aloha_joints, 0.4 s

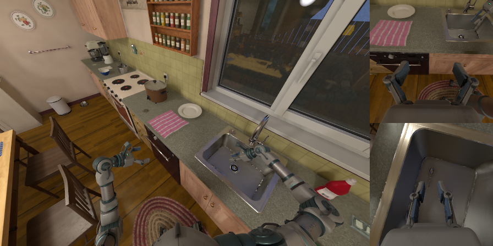R joints 20 71 -26 92 -82 62 -50, 484 -427 304, 34 46 -82, 80 -60 0, 30. L joints 25 14 6 118 -118 96 -29, 507 162 461, 48 -72 -50, -83 -56 0, 96. Torso joints 475. Base. Head -9 44. Camera 69 -15 1105, 71 -11 -69, -15 -99 0
[0.434, 0.246, 0.109, 2.061, -2.062, 1.672, -0.508, 1.00, 0.357, 1.232, -0.452, 1.601, -1.432, 1.077, -0.880, 0.31, 0.475, 0.000, 0.000, 0.000, -0.152, 0.760]

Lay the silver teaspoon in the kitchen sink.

[0.435, 0.246, 0.109, 2.061, -2.062, 1.672, -0.508, 1.00, 0.384, 1.254, -0.440, 1.621, -1.414, 1.112, -0.856, 0.31, 0.475, 0.000, 0.000, 0.000, -0.152, 0.760]
